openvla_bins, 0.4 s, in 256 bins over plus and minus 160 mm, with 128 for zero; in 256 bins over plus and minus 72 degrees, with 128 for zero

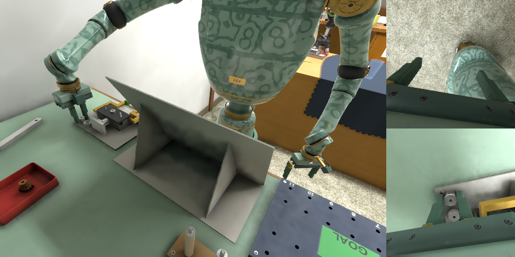R -425 -41 765, -4 79 61, 57 -48 67, 24. L 467 208 894, -5 79 61, -100 1 -9, 110. Base. Camera 1277, 4 -79 -61

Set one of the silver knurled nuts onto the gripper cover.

130 98 105 129 110 114 0 128 128 128 128 128 128 255 128 128 128
